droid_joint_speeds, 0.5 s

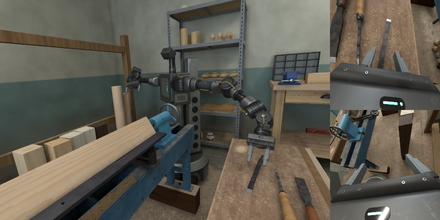R joints 95 41 -61 141 -64 -3 -43, 421 -60 908, 29 74 -61, 88 -45 -13, 110. L joints 87 120 -131 46 -2 41 -87, 23 964 669, 58 41 -70, 58 -81 0, 50. Torso joints 479. Camera 589 1488 1082, -28 -93 -23, -95 30 -6

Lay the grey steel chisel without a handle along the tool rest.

[0.00, 0.00, 0.00, 0.00, 0.00, 0.00, 0.00, 0.00, 0.30, -0.04, -0.26, -0.17, 0.00, 0.03, -0.08, 0.55, 0.000]
